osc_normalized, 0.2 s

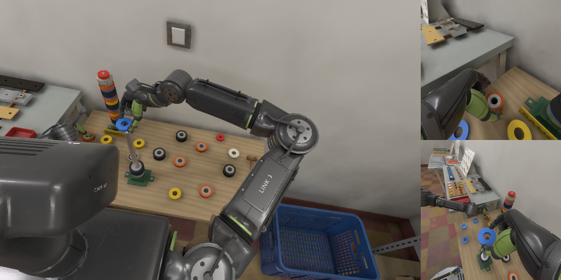R 393 63 357, -36 36 -86, 71 71 0, 28, tips 16 17 124, 15 74 126, 6 45 63, -10 43 56, -22 41 51. L 545 358 50, 45 -20 -87, -39 -92 1, 49, tips 15 -3 124, 15 -91 126, 6 -43 74, -10 -40 66, -21 -39 59. Base. Camera -17 -174 868, 61 -3 -79, 11 -99 13

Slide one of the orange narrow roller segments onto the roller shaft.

[0.008, 0.000, -0.081, -0.002, 0.001, -0.014, 0.74, 0.000, 0.000, 0.000, 0.000, 0.000, 0.000, 0.000, 0.000, 0.000, 0.000, 0.000, 0.000, 0.000, 0.000, 0.000, -0.007, 0.001, -0.058, 0.000, 0.000, 0.000, 0.12, 0.000, -0.030, 0.000, 0.000, 0.024, 0.000, 0.000, 0.000, 0.000, 0.000, 0.000, 0.000, 0.000, 0.000, 0.000, 0.000, 0.000, 0.000]
